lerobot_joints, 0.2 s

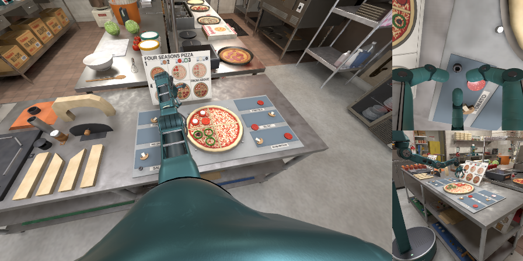R joints -4 62 40 -12 -64 -161, 727 24 58, -1 0 -100, -97 23 0, 31, tips 0 -24 136, 21 12 137, -21 12 137. Torso joints 626. Base. Head -10 55. Camera 101 -13 650, 56 -10 -82, -18 -98 0
{"j1.pos": -4.0, "j2.pos": 61.6, "j3.pos": 40.4, "j4.pos": -12.1, "j5.pos": -64.1, "j6.pos": -161.4, "grip.pos": 21, "thumb_x.pos": 0.0, "thumb_y.pos": -24.1, "thumb_z.pos": 136.0, "index_x.pos": 20.7, "index_y.pos": 11.9, "index_z.pos": 136.6, "middle_x.pos": -20.7, "middle_y.pos": 11.9, "middle_z.pos": 136.5, "t1.pos": 625.7, "forward.pos": 0.0, "left.pos": 0.0, "turn_left.pos": 0.0, "pan.pos": -10.5, "tilt.pos": 55.0}

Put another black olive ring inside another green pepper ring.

{"j1.pos": -4.1, "j2.pos": 61.2, "j3.pos": 41.2, "j4.pos": -12.1, "j5.pos": -64.3, "j6.pos": -161.3, "grip.pos": 21, "thumb_x.pos": 0.0, "thumb_y.pos": -24.7, "thumb_z.pos": 136.1, "index_x.pos": 20.8, "index_y.pos": 12.1, "index_z.pos": 136.2, "middle_x.pos": -20.7, "middle_y.pos": 12.1, "middle_z.pos": 136.1, "t1.pos": 625.7, "forward.pos": 0.0, "left.pos": 0.0, "turn_left.pos": 0.0, "pan.pos": -10.4, "tilt.pos": 55.0}
